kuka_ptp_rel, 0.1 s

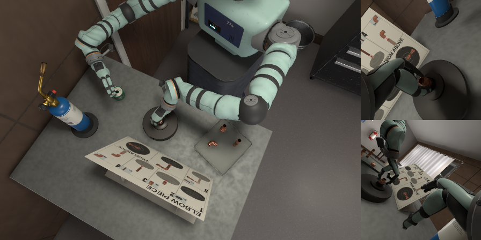R joints 45 47 -13 88 124 -71 -27, 576 -173 165, 22 53 -82, 33 75 57, 81, tips 13 -10 103, 18 89 104, 3 90 105. L joints 103 40 -98 104 77 -78 122, 526 31 66, -1 -1 -100, -100 1 1, 17, tips 13 -19 105, 13 -60 105, 6 -36 62. Torso joints 232. Base. Camera 689 314 979, -23 -22 -95, -68 74 -1

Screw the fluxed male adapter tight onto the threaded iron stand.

L: PTP_REL {A1 2.13, A2 -4.12, A3 -1.64, A4 -4.40, A5 9.02, A6 -6.62, A7 12.38}
L: GRIP(16.5)
